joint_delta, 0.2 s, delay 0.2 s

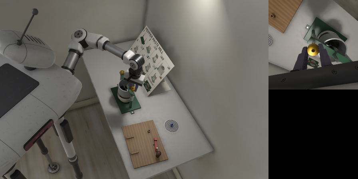R joints -21 110 78 113 67 93 -105, 569 -270 221, 0 0 -100, -17 99 0, 27. Torso joints 586. Camera -199 -634 1304, 56 26 -79, 52 -85 9

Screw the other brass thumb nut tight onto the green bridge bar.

R499495508503508494501473
